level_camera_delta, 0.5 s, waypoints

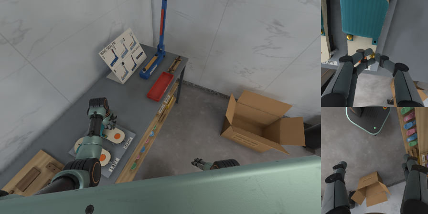R 222 722 73, -1 100 6, -63 -5 77, 126, tips 0 -75 146, 12 74 147, -12 74 147. L -301 773 358, 0 100 0, 32 0 95, 0, tips 0 8 145, 12 -12 147, -12 -4 145. Base. Camera 1678, 0 84 54, 100 0 0

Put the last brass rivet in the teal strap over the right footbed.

R500500500500499500500i500500500m500500500 L500504500500501501500t500493497i500510496m500498501 B501500500
